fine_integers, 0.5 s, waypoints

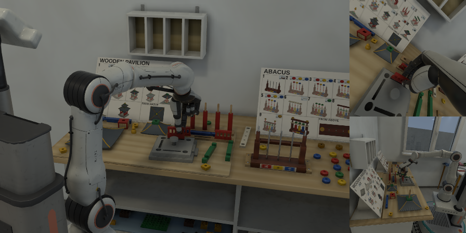R 616 16 96, 1 1 -100, 94 33 1, 7, tips 21 52 177, 34 80 179, 9 81 178, -15 61 79, -31 60 72. Base. Camera -636 -694 751, 79 46 -39, 51 -86 1
61631,1569,9583,18139,25609,178,686,2133,5245,17666,3413,7999,17858,924,8124,17764,-1459,6105,7903,-3131,5976,7175,0,0,0

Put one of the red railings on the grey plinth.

61623,1635,9229,18145,25619,179,0,2332,6754,17180,3212,7067,17538,868,7435,17470,-1496,6156,7871,-3041,5920,7247,4,0,0
